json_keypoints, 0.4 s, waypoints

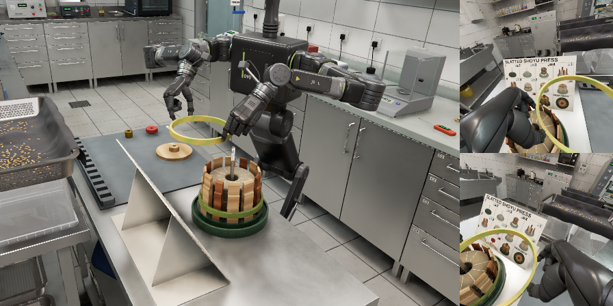R 529 32 276, 7 41 -91, 98 -18 0, 29, tips 10 18 124, 13 80 125, 6 43 73, -10 41 65, -21 40 59. L 527 225 275, 7 -41 -91, -98 -18 0, 29, tips 11 -19 124, 13 -81 125, 6 -44 71, -10 -40 63, -21 -39 57. Base. Camera 1374 872 741, -71 -54 -45, -62 78 5
{"right": {"points": [520.9, -16.8, 385.0, 505.4, 36.6, 275.9, 553.4, 27.8, 275.7], "thumb": [10.4, 18.0, 124.0], "index": [13.1, 80.3, 125.0], "middle": [6.1, 43.4, 72.8], "ring": [-9.9, 40.6, 64.5], "little": [-21.4, 39.6, 58.7]}, "left": {"points": [518.5, 274.6, 384.2, 503.5, 220.5, 275.5, 551.3, 229.3, 275.3], "thumb": [11.0, -18.8, 124.1], "index": [12.9, -81.1, 125.2], "middle": [6.3, -43.8, 71.2], "ring": [-9.5, -40.5, 63.1], "little": [-21.1, -39.4, 57.0]}, "base": [0.0, 0.0, 0.000]}

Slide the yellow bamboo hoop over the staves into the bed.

{"right": {"points": [527.7, 91.0, 383.1, 510.6, 144.5, 274.4, 557.9, 137.8, 274.1], "thumb": [15.2, 17.7, 123.9], "index": [15.1, 76.7, 125.1], "middle": [6.1, 43.6, 72.1], "ring": [-9.9, 40.5, 64.0], "little": [-21.4, 39.6, 57.7]}, "left": {"points": [516.9, 372.1, 381.7, 510.5, 318.4, 273.3, 543.1, 324.9, 273.2], "thumb": [15.1, -20.0, 124.1], "index": [14.9, -74.1, 125.4], "middle": [6.3, -43.8, 68.4], "ring": [-9.7, -41.8, 60.2], "little": [-21.0, -40.4, 55.3]}}
